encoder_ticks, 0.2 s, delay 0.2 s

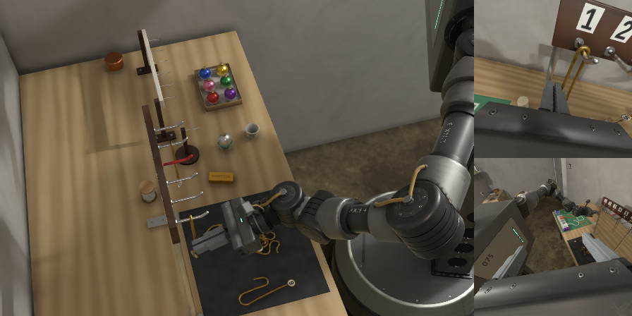R joints 87 34 -30 128 -65 33 -72, 339 -51 679, -22 88 -42, 97 26 3, 110. L joints 83 76 -123 106 20 -51 -84, 593 578 326, 87 37 -34, 39 -92 0, 3. Torso joints 892. Camera 366 1223 1465, 13 -61 -78, -99 -14 -5
3034,2432,1707,3506,1312,2427,1227,110,2995,2912,653,3257,2280,1473,1092,3,892

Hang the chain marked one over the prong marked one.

3034,2432,1707,3506,1312,2427,1227,110,2995,2913,653,3258,2281,1473,1091,22,892
